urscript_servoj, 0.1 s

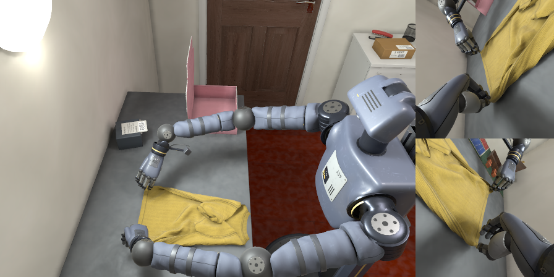R joints 71 21 -65 40 99 -55 -81, 749 -156 840, 36 -1 -93, 19 98 7, 17, tips 14 31 124, 22 63 126, 4 62 125, -13 62 122, -27 64 110. L joints 75 12 -68 27 106 -56 -92, 761 108 841, 38 -3 -92, -9 99 -7, 0, tips 13 -45 124, 20 -54 127, 4 -49 125, -12 -47 122, -27 -49 109. Torso joints 634. Base. Camera 523 635 1879, -1 -71 -70, -100 0 1
servoj([1.2407, 0.3691, -1.1310, 0.7043, 1.7207, -0.9645, -1.4115]) # right
rq_move(211) # right
set_thumb([0.014, 0.031, 0.124]) # right
set_index([0.022, 0.063, 0.126]) # right
set_middle([0.004, 0.062, 0.125]) # right
set_ring([-0.013, 0.062, 0.122]) # right
set_little([-0.027, 0.064, 0.110]) # right
servoj([1.3044, 0.2031, -1.1937, 0.4656, 1.8530, -0.9819, -1.6051]) # left
rq_move(255) # left
set_thumb([0.013, -0.045, 0.124]) # left
set_index([0.020, -0.054, 0.127]) # left
set_middle([0.004, -0.049, 0.125]) # left
set_ring([-0.012, -0.047, 0.122]) # left
set_little([-0.027, -0.049, 0.109]) # left
set_torso([0.634])
set_base([0.000, 0.000, 0.0000])

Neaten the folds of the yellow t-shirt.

servoj([1.2455, 0.3561, -1.1243, 0.6665, 1.7325, -0.9879, -1.4271]) # right
rq_move(184) # right
set_thumb([0.015, 0.025, 0.124]) # right
set_index([0.021, 0.068, 0.125]) # right
set_middle([0.004, 0.067, 0.125]) # right
set_ring([-0.013, 0.068, 0.122]) # right
set_little([-0.027, 0.070, 0.109]) # right
servoj([1.3042, 0.2038, -1.1940, 0.4674, 1.8527, -0.9813, -1.6042]) # left
set_thumb([0.017, -0.063, 0.117]) # left
set_index([0.019, -0.039, 0.120]) # left
set_middle([0.005, -0.045, 0.122]) # left
set_little([-0.027, -0.050, 0.109]) # left
set_base([0.000, 0.000, 0.0001])
